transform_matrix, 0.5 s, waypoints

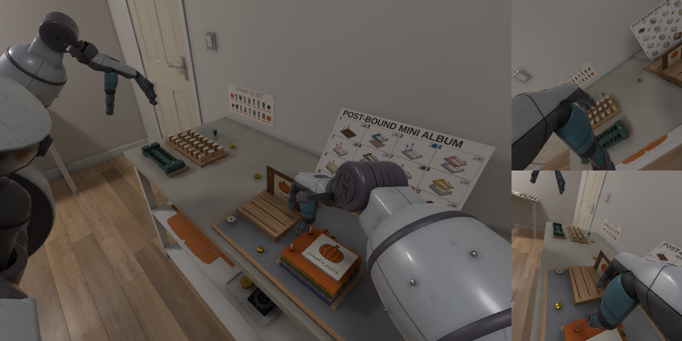R 639 -85 915, -11 24 -96, 56 82 14, 36, tips 21 20 153, 21 98 155, 9 54 93. L 490 527 1083, 0 0 -100, -100 0 0, 119, tips 21 14 152, 30 -130 154, 6 -130 154. Base. Camera 279 -374 1353, 53 65 -55, 76 -65 -3
right matrix: -0.820 0.562 -0.112 0.639 0.526 0.816 0.241 -0.085 0.227 0.139 -0.964 0.915; gripper: 0.036; thumb: 0.021 0.020 0.153; index: 0.021 0.098 0.155; middle: 0.009 0.054 0.093
left matrix: 0.000 -1.000 0.000 0.490 -1.000 0.000 0.000 0.527 0.000 0.000 -1.000 1.083; gripper: 0.119; thumb: 0.021 0.014 0.152; index: 0.030 -0.130 0.154; middle: 0.006 -0.130 0.154
base: 0.000 0.000 0.000

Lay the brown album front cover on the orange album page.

right matrix: -0.629 0.764 -0.143 0.662 0.673 0.627 0.392 -0.071 0.389 0.151 -0.909 0.940; gripper: 0.010; thumb: 0.021 0.037 0.153; index: 0.023 0.077 0.155; middle: 0.008 0.055 0.093
left matrix: -0.001 -1.000 0.001 0.490 -1.000 0.001 0.000 0.527 0.000 -0.001 -1.000 1.083
